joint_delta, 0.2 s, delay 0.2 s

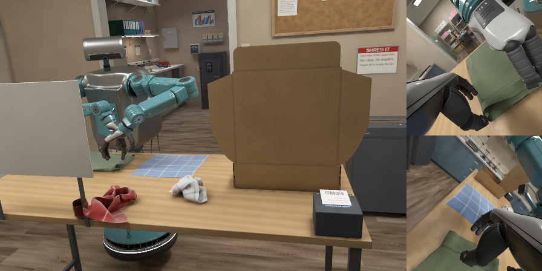R joints 79 -23 -88 78 68 -59 2, 282 282 65, 0 0 -100, -14 99 0, 50, tips 15 14 124, 21 79 126, 4 80 125. L joints 67 92 -74 117 115 -45 -51, 398 343 67, 3 -5 -100, -49 87 -6, 50, tips 15 -15 124, 21 -79 125, 4 -79 125. Torso joints 254. Base. Camera 1341 1501 536, -78 -56 -27, -56 82 -7

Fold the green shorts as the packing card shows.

R506498504511491492526501t500500500i500500500m500500500 L504504506501505490502501t500501500i500500500m500500500 B500500500
